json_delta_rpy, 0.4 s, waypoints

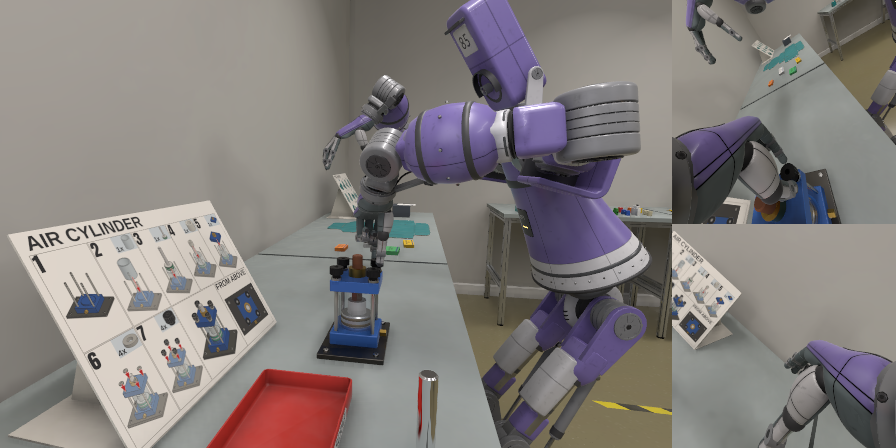R 496 -80 339, 0 0 -100, 100 0 0, 96, tips 15 -12 123, 21 106 124, 4 106 125, -13 107 122. L 442 258 166, 0 0 -100, -15 99 0, 16, tips 15 -25 124, 15 -69 126, 7 -43 74, -10 -41 66. Base. Camera 505 1025 350, 2 -99 -16, -100 -2 0

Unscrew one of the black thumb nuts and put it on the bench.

{"right": {"position": {"x": 0.2, "y": -0.2, "z": -0.5}, "rotation": {"roll": 0.0, "pitch": 0.1, "yaw": 0.0}}, "left": {"position": {"x": 0.0, "y": -0.2, "z": -0.1}, "rotation": {"roll": -0.2, "pitch": 0.2, "yaw": -51.7}, "thumb": {"thumb_x": -0.3, "thumb_y": -0.1, "thumb_z": 0.0}, "index": {"index_x": 0.7, "index_y": 0.9, "index_z": 0.0}, "middle": {"middle_x": 0.0, "middle_y": -0.1, "middle_z": 0.2}, "ring": {"ring_x": 0.0, "ring_y": 0.0, "ring_z": 0.1}}, "base": {"forward": -0.1, "left": 0.1, "turn_left": 0.0}}
